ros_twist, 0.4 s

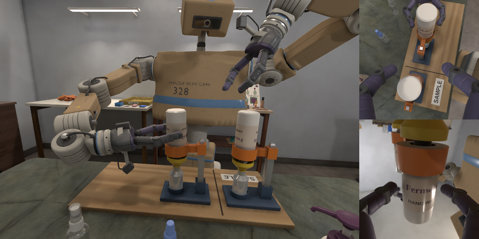R 421 0 194, -46 88 14, -89 -46 -3, 63, tips 0 -40 146, 0 40 147. L 376 141 311, 25 -48 -84, -91 -42 -2, 65, tips 0 41 146, 0 -40 147. Base. Camera 831 123 325, -94 -24 -23, -26 97 3

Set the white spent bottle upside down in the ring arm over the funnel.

right_twist: {linear: {x: 0.063, y: -0.116, z: 0.008}, angular: {x: 0.00, y: 0.00, z: 0.00}}
right_gripper: {position: 0.064}
right_thumb: {thumb_x: 0.000, thumb_y: 0.000, thumb_z: 0.000}
right_index: {index_x: 0.000, index_y: 0.000, index_z: 0.000}
left_twist: {linear: {x: 0.000, y: 0.000, z: 0.000}, angular: {x: 0.00, y: 0.00, z: 0.00}}
left_gripper: {position: 0.065}
left_thumb: {thumb_x: 0.000, thumb_y: 0.000, thumb_z: 0.000}
left_index: {index_x: 0.000, index_y: 0.000, index_z: 0.000}
cmd_vel: {linear: {x: 0.000, y: 0.000}, angular: {z: 0.000}}
